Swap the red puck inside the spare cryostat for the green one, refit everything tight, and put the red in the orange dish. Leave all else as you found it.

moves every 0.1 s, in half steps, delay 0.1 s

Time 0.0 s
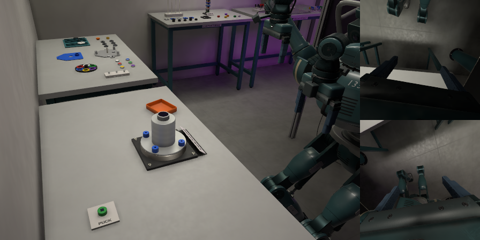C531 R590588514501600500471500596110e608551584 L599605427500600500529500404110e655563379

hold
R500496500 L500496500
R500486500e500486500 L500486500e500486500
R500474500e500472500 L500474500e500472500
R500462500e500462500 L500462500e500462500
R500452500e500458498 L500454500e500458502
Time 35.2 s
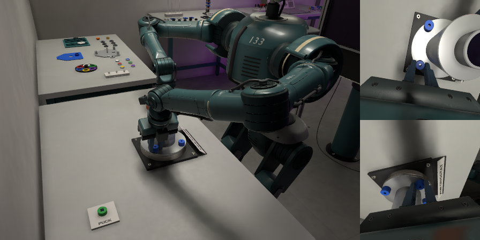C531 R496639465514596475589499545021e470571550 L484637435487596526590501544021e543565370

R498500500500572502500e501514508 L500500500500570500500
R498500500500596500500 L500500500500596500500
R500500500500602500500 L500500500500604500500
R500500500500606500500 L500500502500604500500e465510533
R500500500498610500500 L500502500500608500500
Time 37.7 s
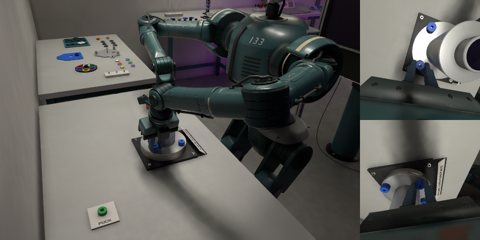C531 R496638465514596475587500549020e470570550 L484637435486596525588500548020e543563370

R500496500 L500494500
R500488500 L500488500
R502474504 L500474496
R503462510 L497462492
R500466528 L500466474
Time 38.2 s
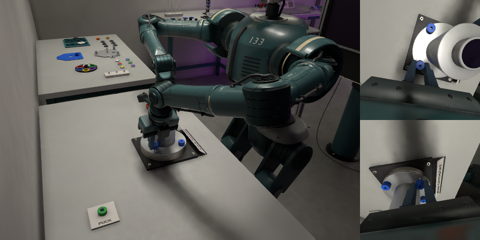C531 R496634466514596475587500548020e470567552 L484633434486596525588500548020e544561370

R492482551500498500500 L506482449
R480508570 L518506432
R467532577e532510586 L531534425
R466552569 L536556431
R472564549 L529566447
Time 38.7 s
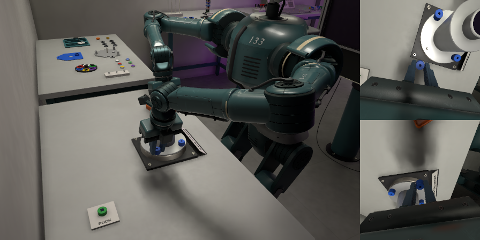C531 R492634480514596475587500549020e476568567 L487632421486596525588500548020e553562363

R482564528 L517562470
R489554513 L507552485
R496536504 L502534496
R500520500 L502520500
L500508500
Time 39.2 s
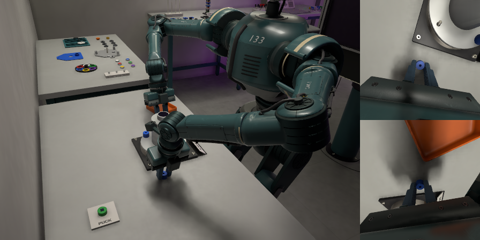C531 R488648487514596475587500549020e479573573 L491647413486596525588500548020e558569360

hold
hold
R500500500 L500500500
hold
hold
hold
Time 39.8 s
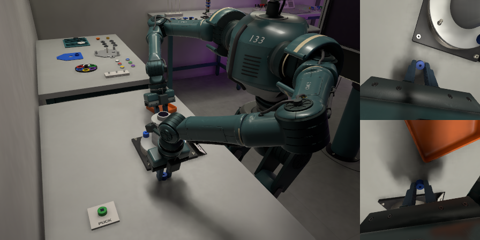C531 R488649487514596475587500549020e479574573 L491647413486596525588500548020e558569360

R500500500500500500510 L498500500500500500510
R500500500500500500509 L498500500500500500509
L500500500
hold
hold
R500492498 L502492502
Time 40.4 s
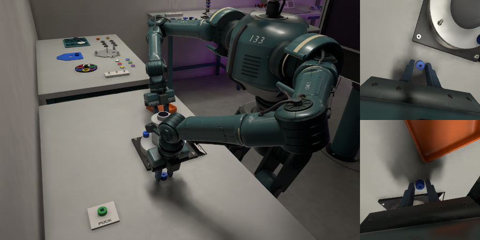C531 R488649487514596475587500549029e479574573 L491647413486596525588500548029e558569360

R500480496500502500500 L502480504
R495454488500504500500 L505454512500502500500
R490430479500504500500 L510430519500504500500
R483418463500506500500 L517414533500506500500
R477416450500508500500 L522408542500508500500
